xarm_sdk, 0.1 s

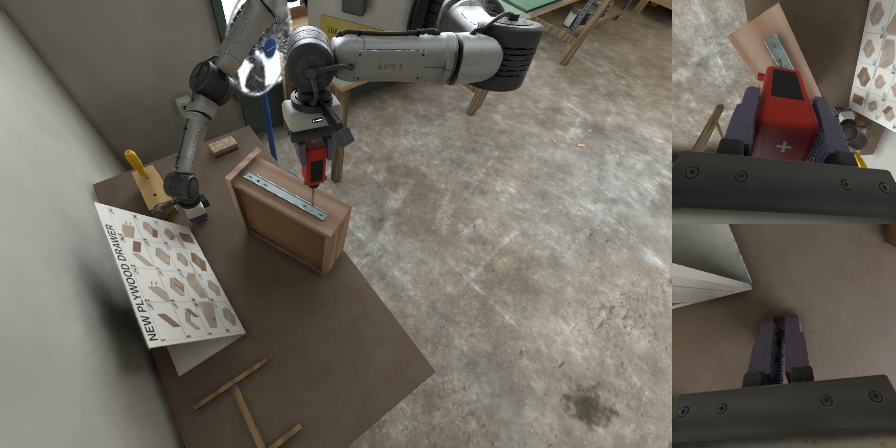R 608 -315 792, 0 0 -100, -57 -82 0, 7. L 581 107 1261, 11 8 -99, 69 -72 2, 42. Base. Camera 976 298 1700, -50 -17 -85, -39 92 5
right.set_servo_cartesian([608.4, -315.3, 792.0, 180.0, -0.1, -35.0])
right.set_gripper_position(60)
left.set_servo_cartesian([581.5, 107.5, 1261.2, 179.1, -8.0, 43.8])
left.set_gripper_position(379)
base.move(0.0, 0.0, 0.0)

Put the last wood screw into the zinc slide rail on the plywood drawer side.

right.set_servo_cartesian([600.4, -314.4, 804.0, 180.0, 0.0, -35.0])
right.set_gripper_position(50)
left.set_servo_cartesian([581.6, 107.4, 1262.3, 179.1, -7.9, 43.8])
left.set_gripper_position(290)
